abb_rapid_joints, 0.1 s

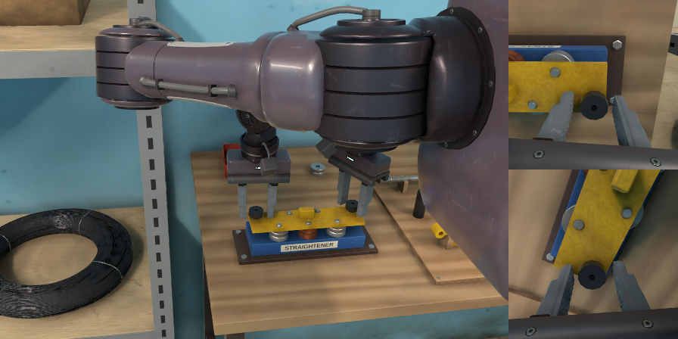R joints 97 -2 -126 79 -55 13 -122, 477 31 77, 0 1 -100, 90 43 0, 41. L joints 77 44 -96 91 -75 -9 128, 487 219 77, 0 0 -100, 14 99 0, 41. Torso joints 806. Base. Camera -343 430 656, 84 -21 -50, -22 -98 3
T_ROB_R: MoveAbsJ [97.0,-2.2,-125.6,78.7,-55.3,13.3,-122.3], vmax, fine, tool0;
T_ROB_R: g_MoveTo 40.6;
T_ROB_L: MoveAbsJ [77.5,44.2,-95.7,91.2,-75.4,-9.5,128.1], vmax, fine, tool0;
T_ROB_L: g_MoveTo 40.5;
Set_torso [806.4];
Set_base [0.0,0.0,0.0];

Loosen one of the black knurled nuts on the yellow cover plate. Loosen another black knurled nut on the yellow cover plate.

T_ROB_R: MoveAbsJ [93.3,-0.2,-120.0,77.4,-60.9,9.2,-98.8], vmax, fine, tool0;
T_ROB_L: MoveAbsJ [80.7,43.6,-100.2,91.6,-73.7,-7.7,102.3], vmax, fine, tool0;
Set_base [-0.1,0.0,0.0];
